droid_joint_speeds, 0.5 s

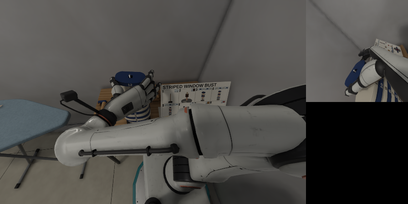R joints -78 -16 132 -129 137 150, 393 200 375, 99 6 -12, 6 -100 5, 136, tips 23 -5 178, 32 165 169, 5 143 178, -23 194 150, -53 172 124. Torso joints 305. Base. Camera 16 147 647, 64 -8 -76, -13 -99 0

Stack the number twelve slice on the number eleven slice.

[0.02, 0.02, -0.05, 0.05, -0.04, -0.16, 0.10, 0.000, 0.000, 0.000, 0.000, 0.000, 0.000, 0.000, 0.000, 0.000, 0.000, 0.000, 0.000, 0.000, 0.000, 0.000, 0.000, 0.000, 0.000, 0.000]
